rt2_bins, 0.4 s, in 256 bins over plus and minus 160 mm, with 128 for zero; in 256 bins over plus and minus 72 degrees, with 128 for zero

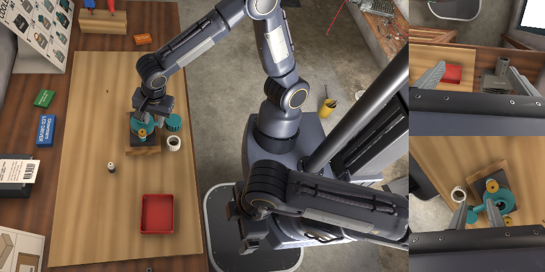R 476 -153 177, -1 0 -100, 93 -36 -1, 34. L 297 217 299, 0 0 -100, 0 100 0, 110. Base. Camera 491 411 1013, -17 -51 -84, -99 12 12

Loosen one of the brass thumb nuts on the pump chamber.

0 154 130 98 127 128 56 177 128 128 128 128 128 128 0 128 128 128
